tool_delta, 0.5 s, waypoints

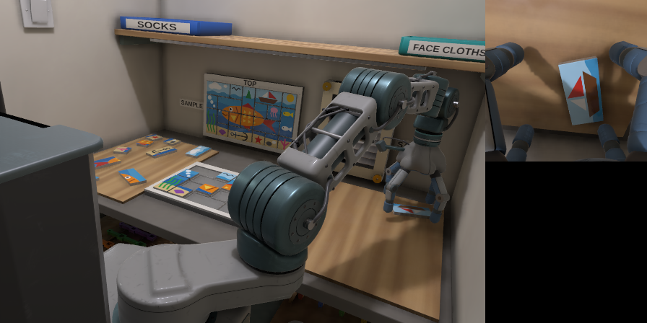R 452 407 802, 0 100 0, 92 0 40, 125, tips 0 -72 158, 73 0 158, 0 72 158, -73 0 158. Base. Camera 455, 2 37 93, 100 -6 0

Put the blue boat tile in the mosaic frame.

R509524503500500478463t500520500i480500500m500480500r520500500 B500500500
